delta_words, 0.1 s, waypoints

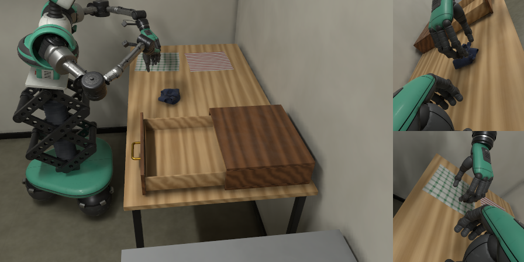R -223 831 1688, 0 99 11, 8 -11 99, 47, tips 15 16 124, 21 78 126, 4 78 126, -12 78 122, -28 81 109. L -240 844 1855, 6 99 -8, -56 10 82, 47, tips 15 -16 124, 21 -77 125, 4 -78 126, -13 -78 122, -28 -80 109. Base. Camera 967, 1 59 81, 100 -2 0

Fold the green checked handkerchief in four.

R right 1 down 11 away 40 tipnear 1 cw 17 open 1t500500500i500499500m500500500r500500500l500500500 L right 3 down 8 away 51 tipaway 1 ccw 13 tipleft 1 open 1t500500500i500500500m500500500r500500500l500500500 B500500500
